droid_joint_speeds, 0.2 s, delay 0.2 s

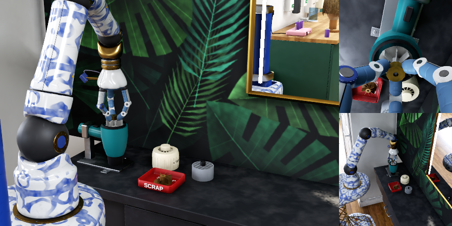R joints 6 20 18 102 -8 59 36, 497 71 1019, 1 0 -100, 94 -34 1, 19, tips 0 -17 147, 15 10 146, -15 9 147. Torso joints 541. Base. Camera -781 -666 1481, 88 38 -30, 39 -92 0

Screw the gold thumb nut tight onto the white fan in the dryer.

[-0.17, -0.03, -0.23, 0.02, 0.10, -0.04, 1.93, 0.97, 0.000, 0.000, 0.000, 0.000, 0.000, 0.000, 0.000, 0.000, 0.000, -0.001, 0.000, 0.000, 0.00]
